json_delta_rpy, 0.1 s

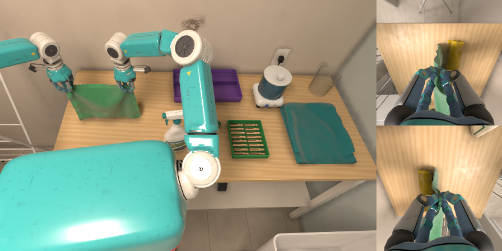R 495 -80 242, 4 -2 -100, -60 80 -4, 0, tips 0 -5 123, 8 0 124, 0 8 125, -5 0 126. L 529 160 234, 3 0 -100, 80 60 2, 0, tips 0 5 124, 7 0 123, 0 -9 126, -7 0 126. Base. Camera -204 -152 992, 54 -15 -83, -18 -98 7

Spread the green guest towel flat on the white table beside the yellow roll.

{"right": {"position": {"x": -16.8, "y": 2.5, "z": -16.0}, "rotation": {"roll": 0.3, "pitch": 0.5, "yaw": -0.2}}, "left": {"position": {"x": -15.5, "y": 1.7, "z": -15.5}, "rotation": {"roll": 0.1, "pitch": 0.5, "yaw": 0.1}}}
